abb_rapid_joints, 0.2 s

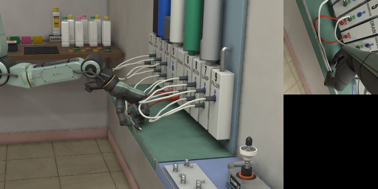R joints 25 4 98 9 -58 -53, 592 -222 4, 14 -45 -88, 96 30 0, 6, tips 22 32 129, 25 63 131, 8 52 89, -13 49 80. Torso joints 690. Camera 158 -1747 552, 27 93 -26, 96 -28 2
MoveAbsJ [25.0,3.8,98.3,8.7,-57.5,-53.4], vmax, fine, tool0;
g_MoveTo 6.1;
Set_thumb [22.4,32.4,129.0];
Set_index [25.3,63.2,131.1];
Set_middle [7.8,52.1,89.3];
Set_ring [-13.4,48.8,80.3];
Set_torso [689.5];

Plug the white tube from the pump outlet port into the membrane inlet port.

MoveAbsJ [25.2,3.5,98.8,8.7,-57.9,-53.5], vmax, fine, tool0;
g_MoveTo 2.7;
Set_thumb [22.4,35.4,128.0];
Set_index [25.3,61.2,130.1];
Set_middle [7.8,52.2,89.1];
Set_ring [-13.4,48.8,79.3];
